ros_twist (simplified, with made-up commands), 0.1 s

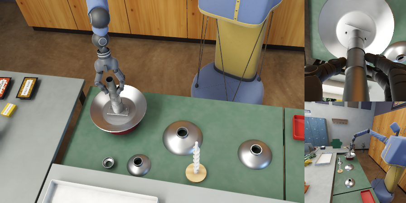R 880 -291 267, 29 22 -93, -58 81 1, 37, tips 0 -30 176, 15 30 178, -15 29 178. Base. Camera 1595 496 1560, -46 -36 -81, -50 86 -10

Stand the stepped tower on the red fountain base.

twist: {linear: {x: 0.000, y: 0.000, z: 0.000}, angular: {x: 0.00, y: 0.00, z: 0.00}}
gripper: {position: 0.044}
thumb: {thumb_x: 0.000, thumb_y: -0.023, thumb_z: 0.001}
index: {index_x: 0.000, index_y: 0.022, index_z: 0.001}
middle: {middle_x: 0.000, middle_y: 0.022, middle_z: 0.001}
cmd_vel: {linear: {x: 0.000, y: 0.000}, angular: {z: 0.00}}
